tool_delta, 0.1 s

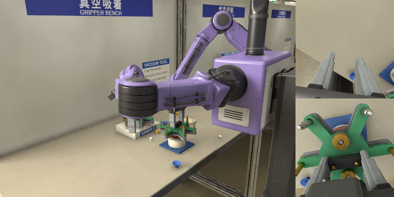R 132 461 1108, 0 100 0, 71 0 71, 55. L -64 388 894, 0 100 0, 32 0 95, 37. Base. Camera 585, -1 29 96, 100 3 0

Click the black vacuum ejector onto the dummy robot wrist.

R500500500500500500510 L500500500 B500500500
